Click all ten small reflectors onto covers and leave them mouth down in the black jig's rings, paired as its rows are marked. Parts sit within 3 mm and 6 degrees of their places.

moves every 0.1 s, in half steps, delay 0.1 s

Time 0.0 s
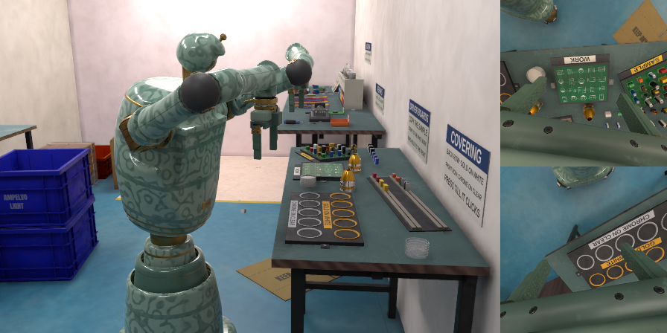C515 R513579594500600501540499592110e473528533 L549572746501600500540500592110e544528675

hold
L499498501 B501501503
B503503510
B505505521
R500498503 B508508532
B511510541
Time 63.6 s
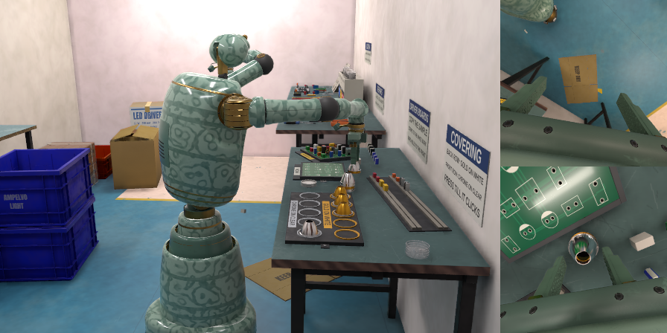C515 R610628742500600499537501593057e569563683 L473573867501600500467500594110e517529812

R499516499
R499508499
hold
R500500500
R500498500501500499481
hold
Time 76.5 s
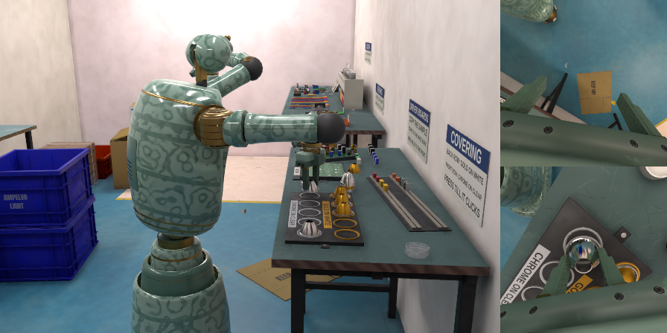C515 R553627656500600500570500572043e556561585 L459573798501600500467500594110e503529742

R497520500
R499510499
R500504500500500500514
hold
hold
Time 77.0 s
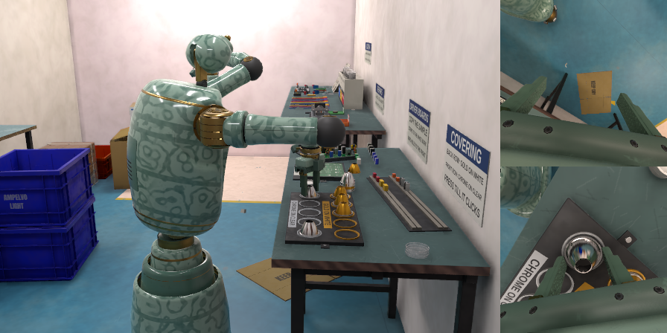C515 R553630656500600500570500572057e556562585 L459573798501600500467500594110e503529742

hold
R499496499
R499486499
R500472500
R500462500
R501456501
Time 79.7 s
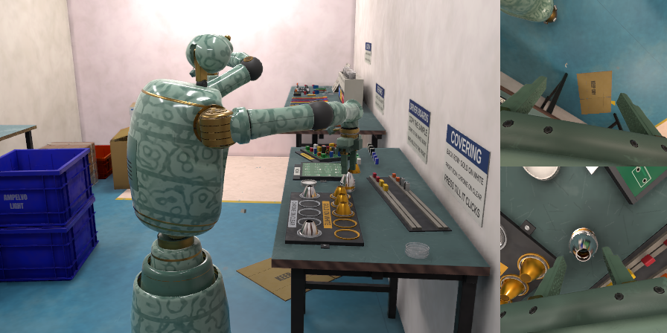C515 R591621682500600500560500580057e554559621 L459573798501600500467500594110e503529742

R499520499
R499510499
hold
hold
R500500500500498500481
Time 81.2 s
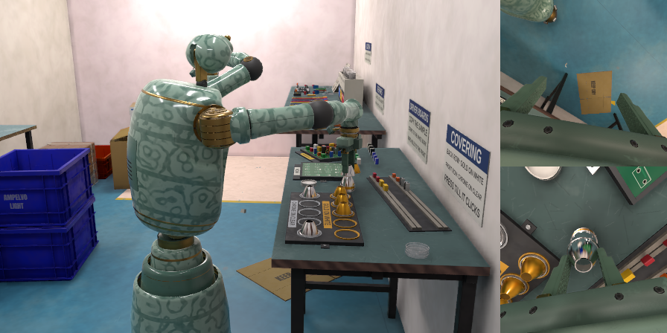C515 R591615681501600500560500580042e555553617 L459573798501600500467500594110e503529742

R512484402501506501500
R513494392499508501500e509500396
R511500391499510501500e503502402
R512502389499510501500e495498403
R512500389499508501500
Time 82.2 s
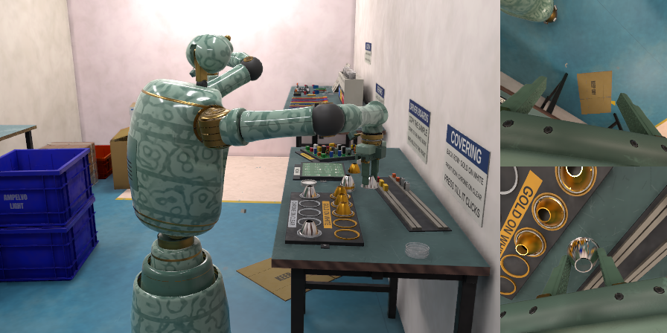C515 R599613624500600501571499570042e551552567 L459573798501600500467500594110e503529742

R513502392499508501500
R514502390500508500500
R513502392499508499500
R514500390499508499500
R514500390499508501500
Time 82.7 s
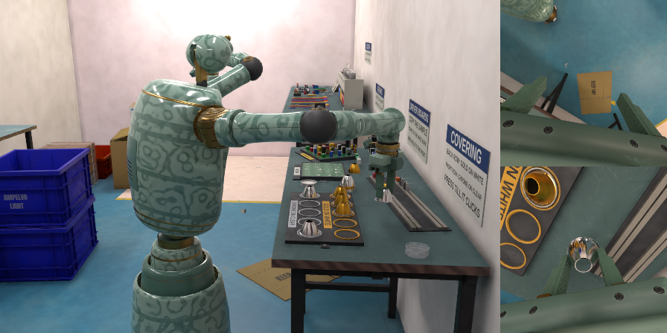C515 R603614594500600500576500564042e542553552 L459573798501600500467500594110e503529742

R514502390499510501500
R514502390499510499500
R512502389499508499500
R511504391500508500500
R513510395500508500500
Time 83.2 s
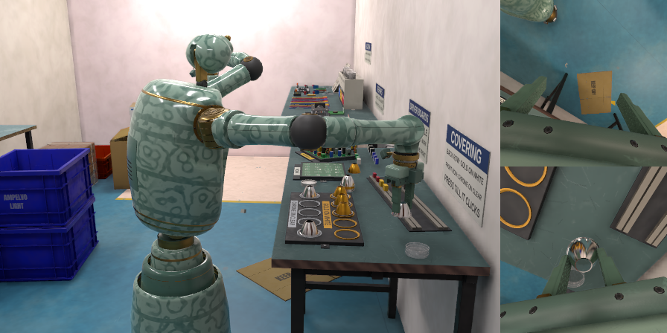C515 R607615564500600501581500558042e537555545 L459573798501600500467500594110e503529742

R512520408497508500500
R510528427497508500500
R505532456499508499500
R502530480
R500516492499502499500
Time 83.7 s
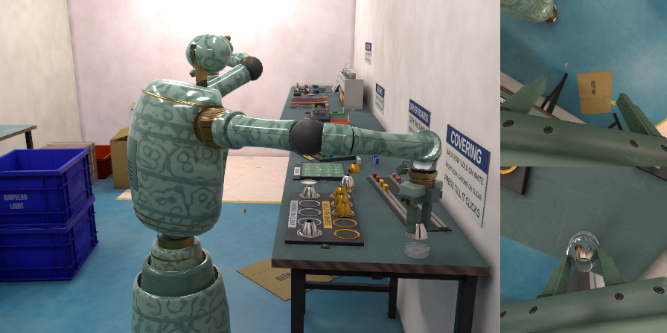C515 R609622544500600500586500552042e538559545 L459573798501600500467500594110e503529742

R500504500
hold
hold
R500508500
R501518501
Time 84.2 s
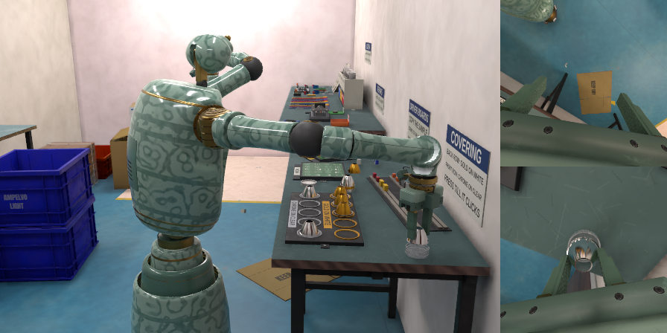C515 R610623544500600500586500551042e538559545 L459573798501600500467500594110e503529742

R500518503
R499512501
R499508499
R499506499
R500504500
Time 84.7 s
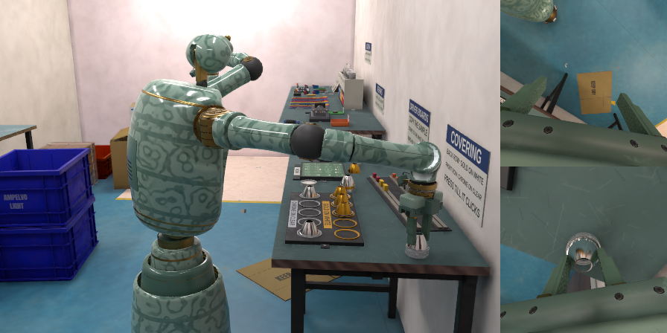C515 R610627544500600500586500551042e538561546 L459573798501600500467500594110e503529742

R500504500
R500504500
R499506501
R499510501
R499514499
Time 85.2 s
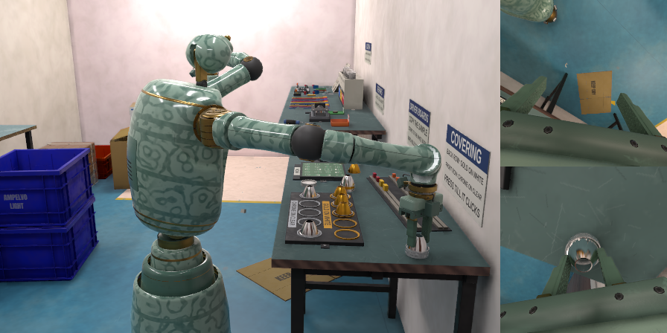C515 R610629544501600500586500551042e538561546 L459573798501600500467500594110e503529742

R499518499
R499524499
R499528499
R499530499
R499532499
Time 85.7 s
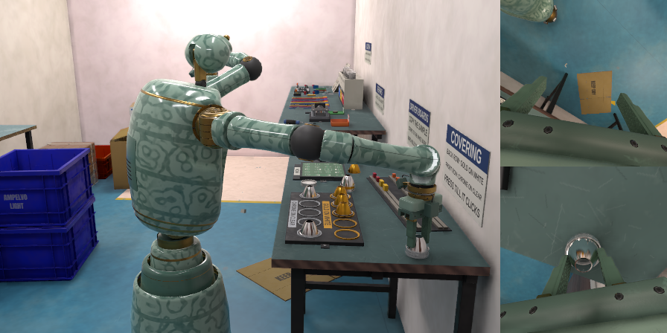C515 R610629544501600500586499551042e539562546 L458573798501600500467500594110e504529742

hold
hold
R499518499
R499504499
R500488500
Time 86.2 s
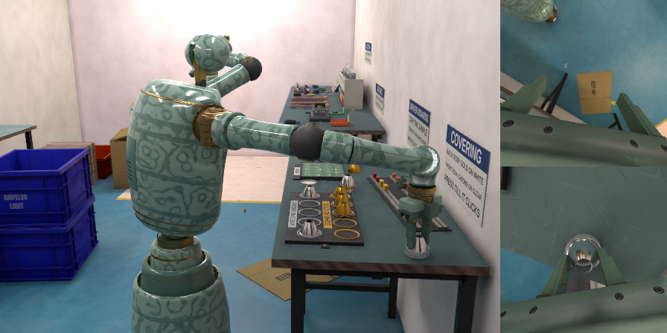C515 R610629544501600500586499551043e538562546 L458573798501600500467500594110e504529742

R499470501
R491448513
R479436529500498500500
R463446555
R451464577501496501500
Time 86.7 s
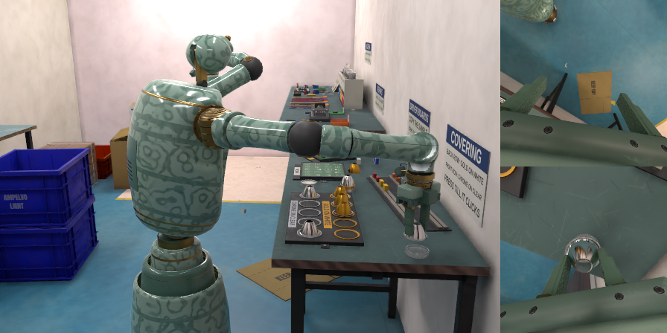C515 R607618549501600500585500552043e534556541 L459572798501600500467500594110e503529742

R443480589501496501500
R439492593501496501500
R439498593
R439500593501498501500
R439500593501498501500e501494501
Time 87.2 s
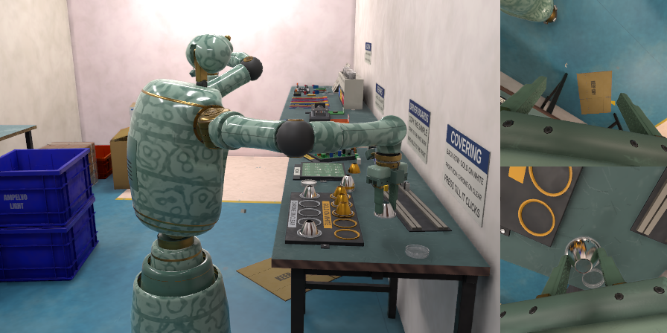C515 R591614573501600499584500555043e528556536 L459572798501600500467500594110e503529742

R439500593501496501500e509492508
R439500596501496501500e516492515
R437502595501496501500
R439500596
R440500594501498501500
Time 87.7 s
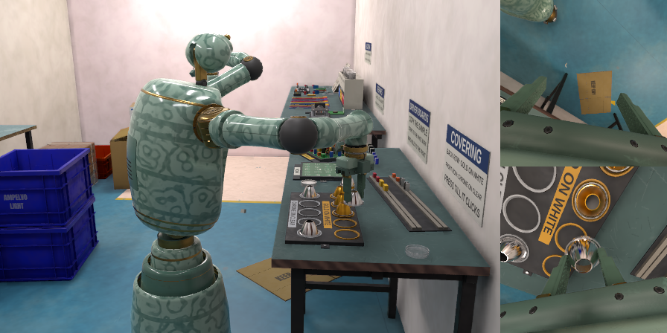C515 R575614598501600499582500557043e533554541 L459573798501600500467500594110e504529742

R437500595501496501500
R437500595
R439506593501496501500
R443512592
R449522578501496501500e542504563
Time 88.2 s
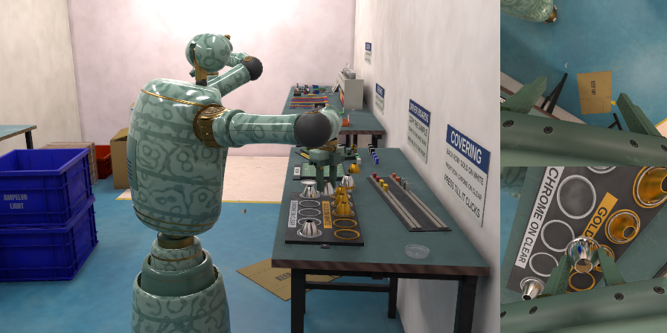C515 R558615623501600499580500560043e545554555 L459573798501600500467500594110e504528742

R459532563
R476534538503496500500
R487532518
R493518505501498501500
R499506501
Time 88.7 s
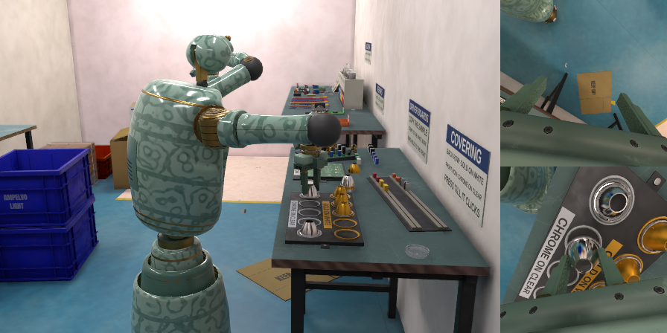C515 R550623635500600500579500562043e550557564 L459572798501600500467500594110e503529742

hold
hold
R499514501
R500526503
R499526501
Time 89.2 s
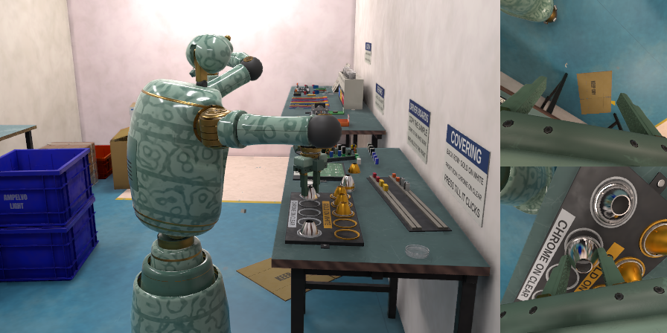C515 R550626635500600500578500562043e550559564 L459573798501600500467500594110e503529742

R499518501
hold
R500502500500500500514
hold
R499500499
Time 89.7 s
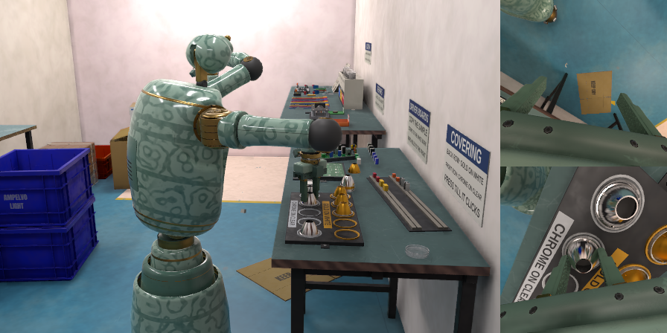C515 R551629636500600500578500562056e550560565 L459573798501600500467500594110e503529742

hold
R499498499
R500486500
R500472500
R500462500
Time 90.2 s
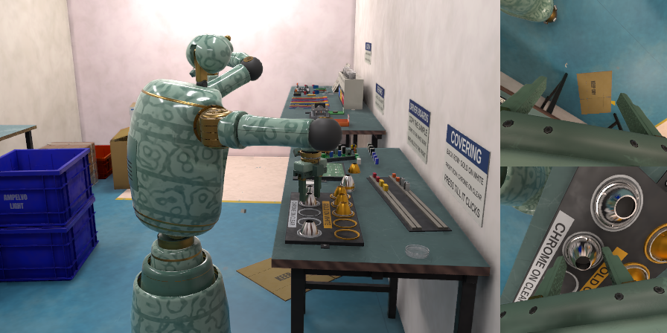C515 R551626636500600500578500562057e550559564 L459573798501600500467500594110e503529742

R503458503
R518460522500498500500
R539470544500496500500
R552482562500496500500
R561488570500496500500
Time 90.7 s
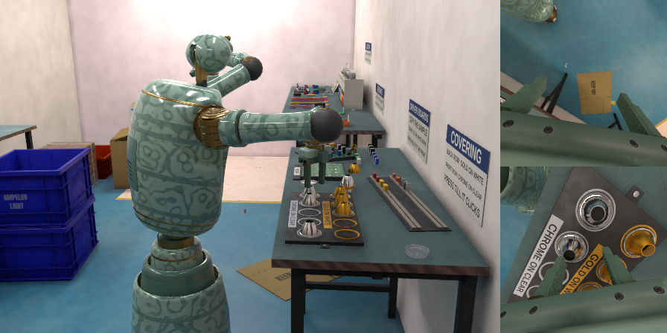C515 R558617644499600500577501564057e553554573 L459573798501600500467500594110e504529742

R564492572500494497500
R565496574500494497500
R565498574501496499500
R565498574501496499500
R565498577500494497500
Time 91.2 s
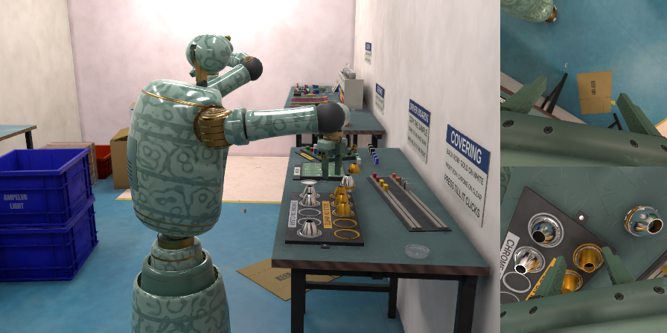C515 R575616665499600500574501567057e557553595 L459573798501600500467500594110e504529742

R562500574500494497500
R555502564501496499500
R549506553501496499500
R534510537500494497500
R522512523500494497500
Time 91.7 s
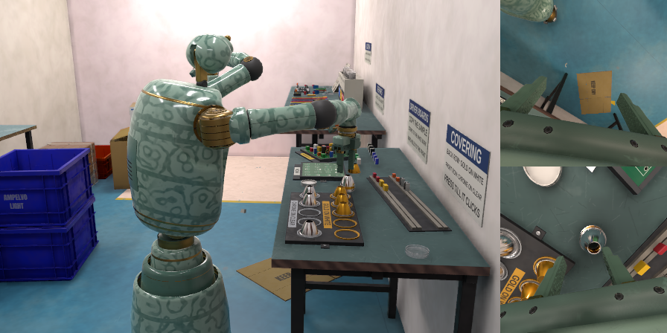C515 R589617681499600500571501571057e554555618 L459573798501600500467500594110e504529742

R512508511
hold
hold
hold
R499512499
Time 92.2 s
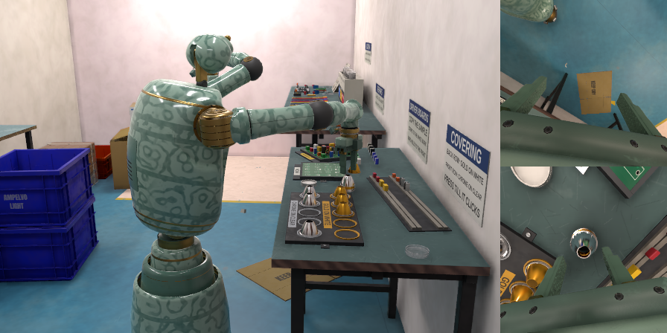C515 R591618682500600500570500572057e554556621 L459573798501600500467500594110e503529742

R497524500
R499534501
R500536500
R499528499
R500516500
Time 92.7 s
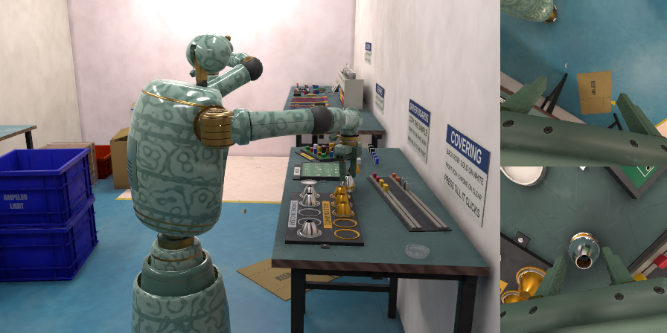C515 R591627683500600500570500572057e554561621 L459573798501600500467500594110e503529742

R499508499
R499502499
hold
R500498500500500500481
hold
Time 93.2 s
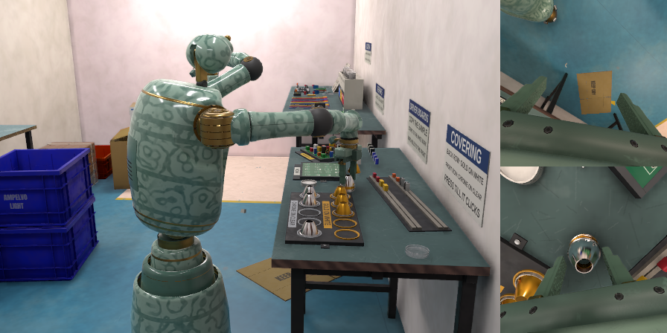C515 R591628682500600500570500572044e554562621 L459573798501600500467500594110e503529742

hold
hold
R499496499501500499492
R499484499
R500468500
R499454501
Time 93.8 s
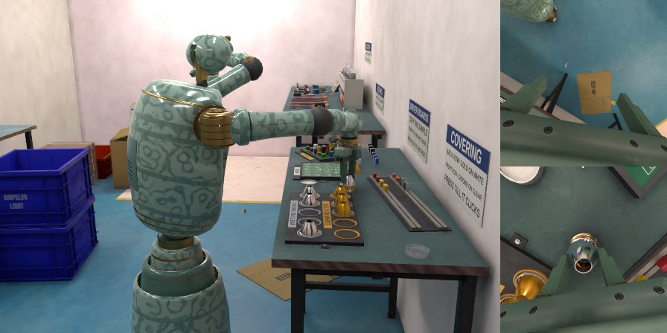C515 R591625682501600500570499572043e554560620 L459573798501600500467500594110e503529742

R498448493
R504456460499502501500
R508468426499504501500
R512482405501506501500
R513492392501506501500
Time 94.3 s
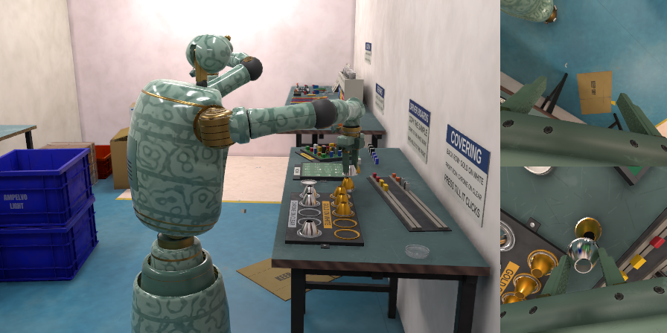C515 R592615672501600500571500570043e556553606 L459573798501600500467500594110e503529742

R512498389499506501500
R514500388499506501500
R512500389499504501500
R512500389499504501500
R512500389499506501500
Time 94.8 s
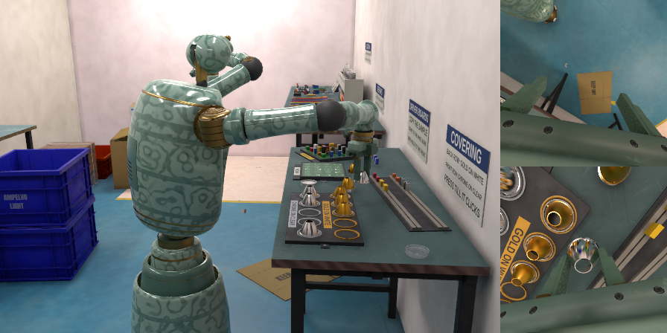C515 R596614642500600500574500567043e555551580 L459573798501600500467500594110e503529743

R514500390500506500500
R514500390500506500500
R512500389499506501500
R513500392497504500500
R513500392499504499500
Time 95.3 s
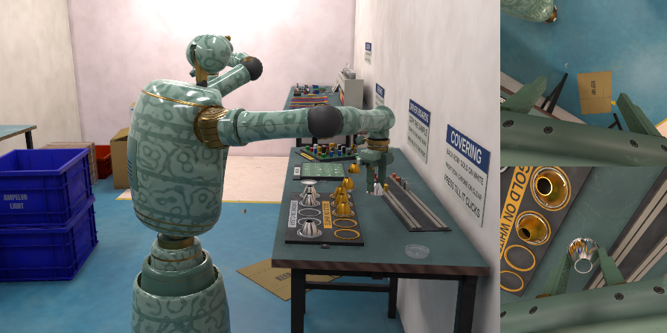C515 R600615611500600500578500563043e547552560 L459573798501600500467500594110e503529742

R512498389500506500500
R512498389500506500500
R515500389499506501500
R514500390497506500500
R513500392499506499500
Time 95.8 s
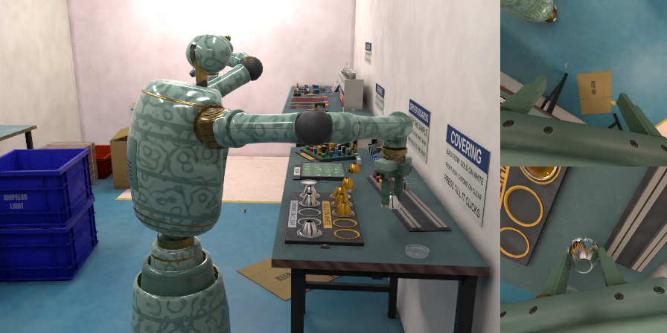C515 R605615581500600500581500559043e540553548 L459573798501600500467500594110e503529742

R514500390500506500500
R514506390
R513512395499504499500
R511524412499506499500
R509534432497506500500
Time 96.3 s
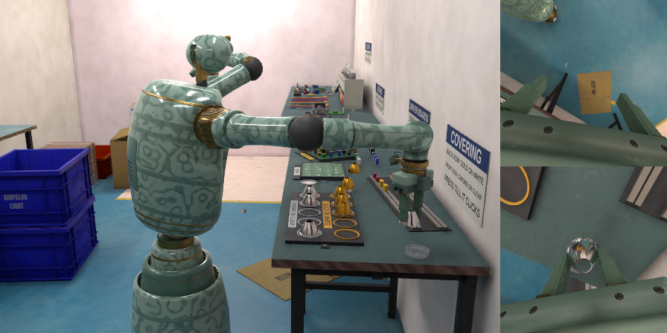C515 R608617552500600501584500555043e537556544 L459573798501600500467500594110e503529742

R507536460497506500500
R502532483
R500518494
R500506500501502499500
hold
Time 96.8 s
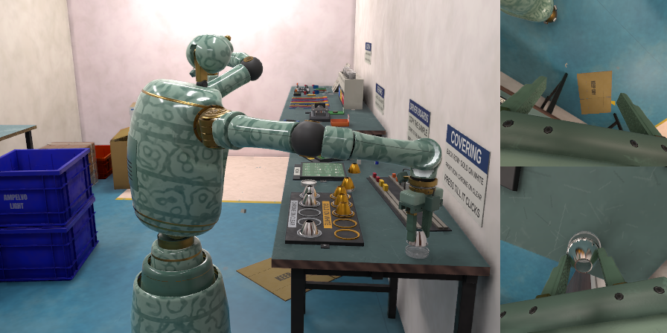C515 R610625544500600500586500552043e538559546 L459573798501600500467500594110e503529742

R499498501500500500500
R497500500
R499510499
R500520500
R500520500
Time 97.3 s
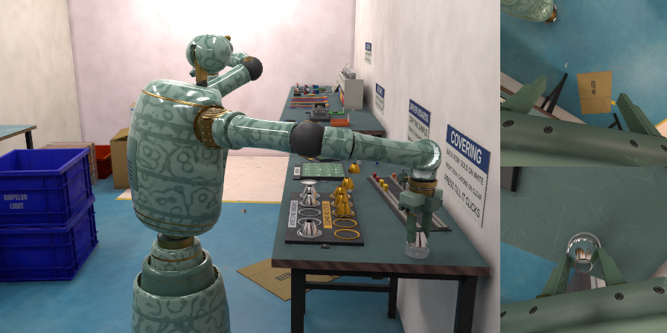C515 R610627544500600500586500551043e538560546 L459573798501600500467500594110e503529742

R500514500
R500508500
R500504500
R500504500
R500504500
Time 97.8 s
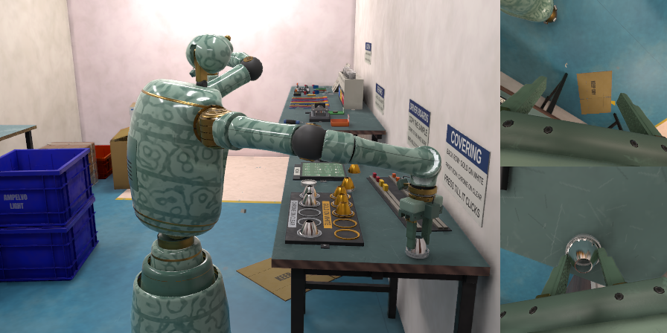C515 R610630544500600500586500551043e539561547 L459573798501600500467500594110e503529742

R500506500
R497506500
R497512500
R499516499
R499522499
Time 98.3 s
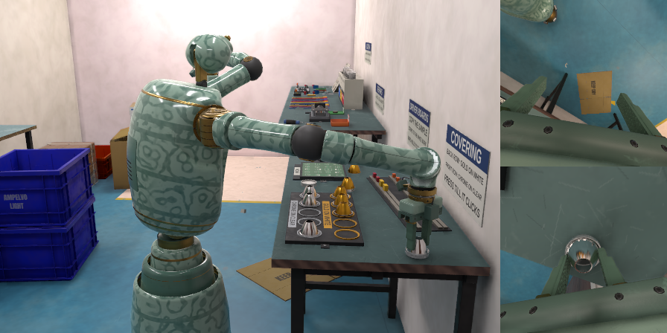C515 R610631544501600500586499551043e539562547 L459573798501600500467500594110e504529742

R499528499
R499530499
R499534499
hold
hold
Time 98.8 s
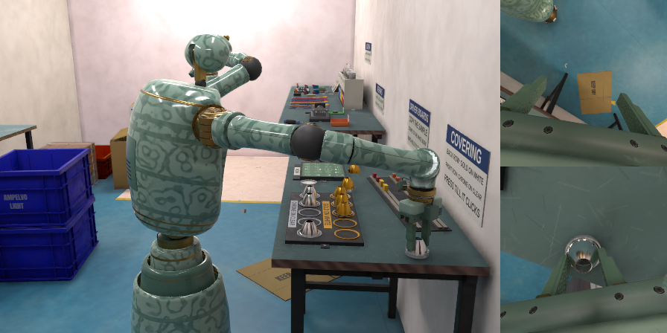C515 R610631544501600500586499551043e539562547 L458573798501600500467500594110e504529742

R499520499
R499506499
R499486499
R497462500
R486440512500498500500
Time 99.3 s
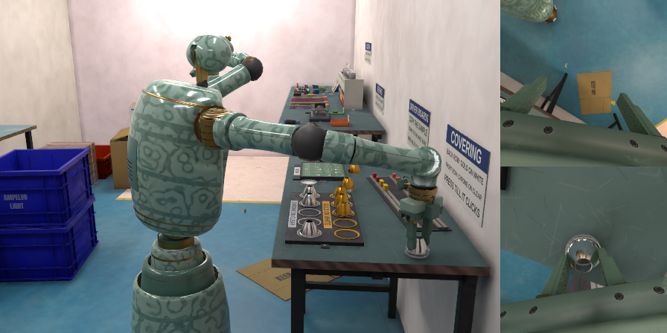C515 R610627544500600500586500551043e538560546 L459573798500600500467500594110e503529742

R473432529
R455446551500498500500
R439466569500496500500
R431482578501496501500
R430492579
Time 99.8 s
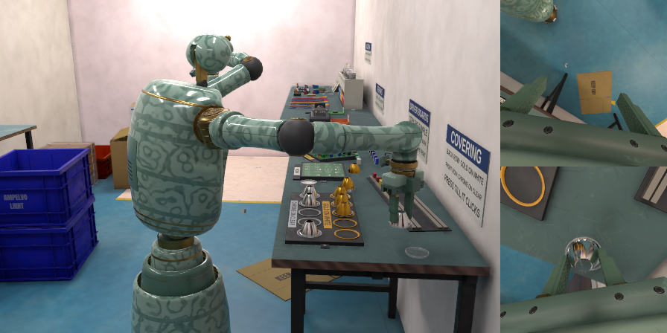C515 R597615559501600499584500554043e528556536 L459572798501600500467500594110e503529742

R430498582501496501500
R430500582
R427500582501496501500
R427502582
R428502581501496501500
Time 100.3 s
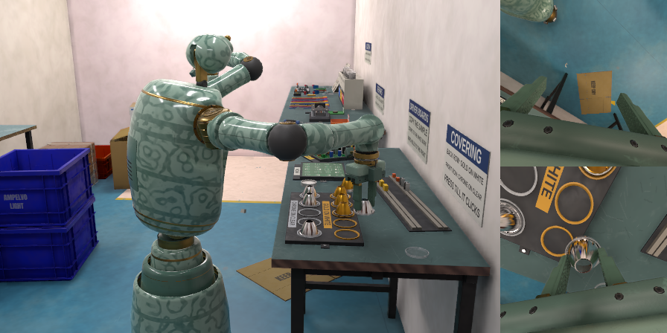C515 R578615581501600499583499556043e523557533 L459572798501600500467500594110e503529742

R427500582e510492507
R427500582503496503500e516488512
R428500584
R430506582501496501500
R430512579
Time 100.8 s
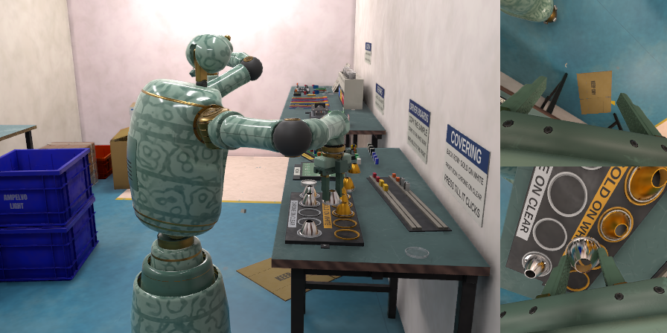C515 R559615602501600499581500559043e529555537 L459573798501600500467500594110e503529742

R439524569501496501500
R451532553
R470534532501496501500
R486530515501496501500
R495518506
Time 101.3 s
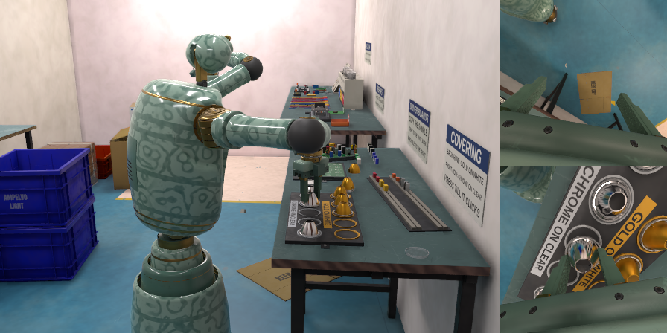C515 R548623614500600500579500562043e536557544 L459573798501600500467500594110e504529742

hold
hold
R499500499
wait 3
R500512500
R499524501
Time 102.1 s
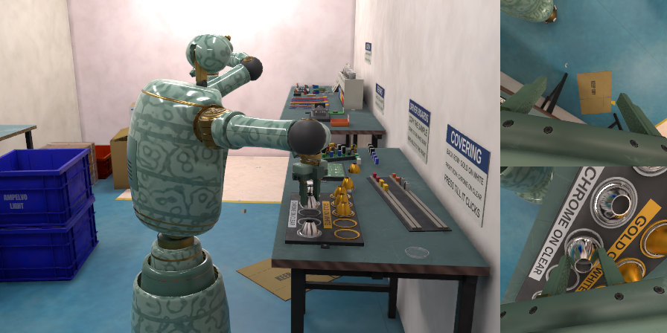C515 R548624615500600500579500562043e537558544 L459573798501600500467500594110e503529742

R499524501
R500516500
R500510500
R500504500500500500514
hold
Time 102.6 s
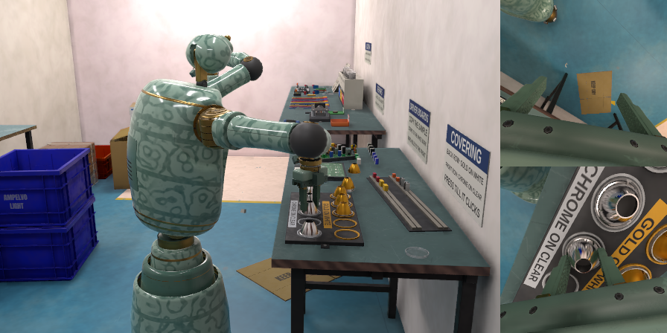C515 R548629615500600500579500562043e537559545 L459573798501600500467500594110e503529742

hold
hold
R499496499
R500486500
R500474500
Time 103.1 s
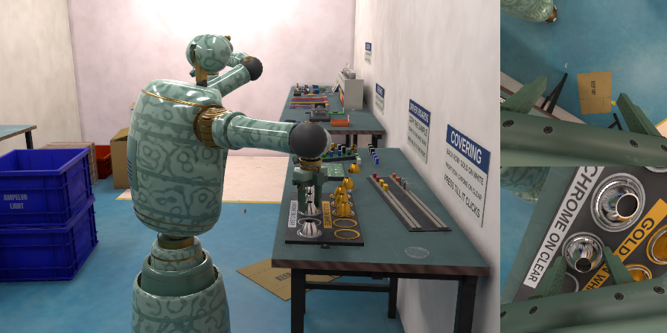C515 R548628615500600500579500562057e537559545 L459573798501600500467500594110e503529742

R497462500
R502458504
R518462528500498500500
R536470555500496500500e542472555
R548484574500496500500e553478576
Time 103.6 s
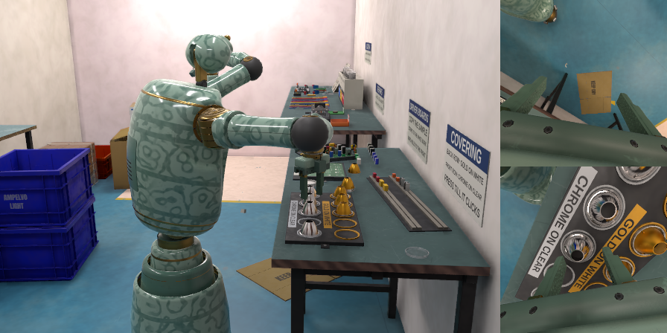C515 R552619621500600500578500563057e541554550 L459572798501600500467500594110e503529742

R556492587500496500500
R556498590500496500500
R559500592501496499500
R558502591501496499500
R559500592501496499500
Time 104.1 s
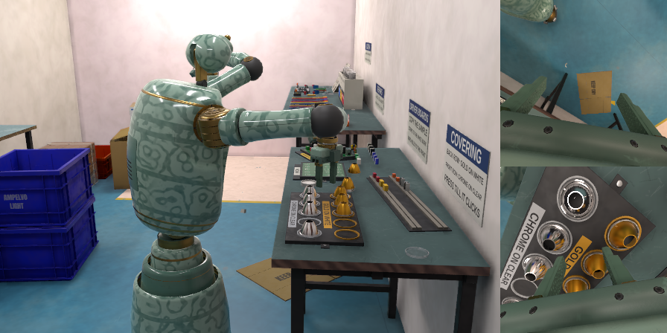C515 R567618646499600500575501566057e554552576 L459573798501600500467500594110e504529742

R558500591500494497500
R558500591
R559502590501496499500
R559502590501496499500
R551506580501496499500
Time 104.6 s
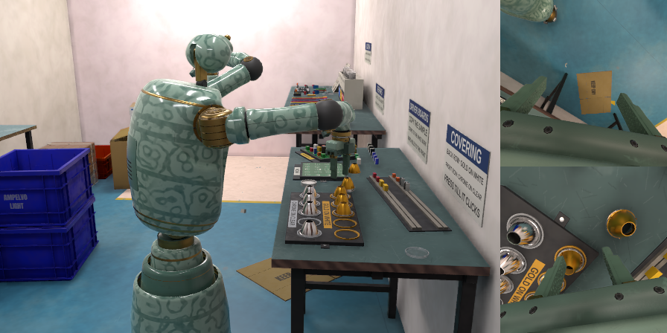C515 R583618671499600499573501569057e557553605 L459573798501600500467500594110e504529742

R544508568501494496500
R532512545
R521514527501496499500
R510510512
hold
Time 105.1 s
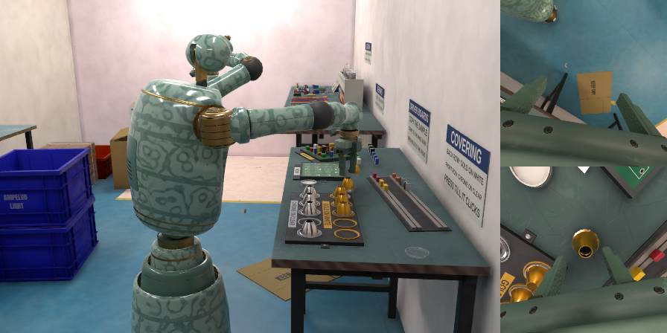C515 R590621683499600500570501572057e553557621 L459573798501600500467500594110e504529742

hold
hold
R500512500
R500526500
R500534500
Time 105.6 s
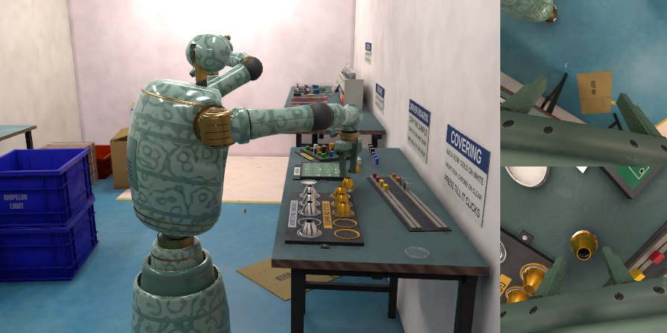C515 R591624683500600500570500572057e553559621 L459573798501600500467500594110e503529742

R499534499
R499528499
R499518499
R500508500
hold
